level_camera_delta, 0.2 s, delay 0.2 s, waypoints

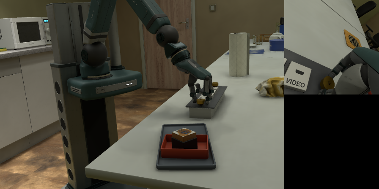R 172 259 907, 0 100 0, 71 0 -70, 17, tips 17 26 125, 15 70 126, 6 45 69. Base. Camera 318, -2 24 97, 100 8 0

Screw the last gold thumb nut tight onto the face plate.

R500500500500500500490t481508499i518492499m500500499 B500500500
